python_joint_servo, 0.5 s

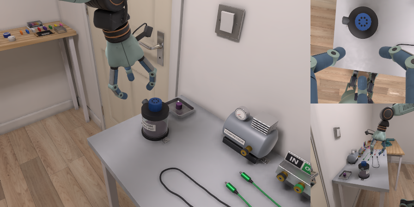R joints -25 -5 102 -7 58 124, 407 172 218, 24 9 -97, -12 -99 -12, 64, tips 0 -40 146, 35 20 147, -34 20 147. Torso joints 166. Base. Camera 227 -345 540, 35 74 -57, 91 -42 0
arm.servo_j([-0.438, -0.084, 1.788, -0.115, 1.007, 2.172])
arm.gripper.move(0.064)
arm.move_thumb(0.000, -0.040, 0.146)
arm.move_index(0.035, 0.020, 0.147)
arm.move_middle(-0.034, 0.020, 0.147)
torso.move(0.166)
base.move(0.000, 0.000, 0.000)

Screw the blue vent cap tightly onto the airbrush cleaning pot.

arm.servo_j([-0.447, -0.189, 1.901, -0.127, 0.962, 2.170])
arm.gripper.move(0.063)
arm.move_index(0.034, 0.020, 0.147)
arm.move_middle(-0.035, 0.020, 0.147)
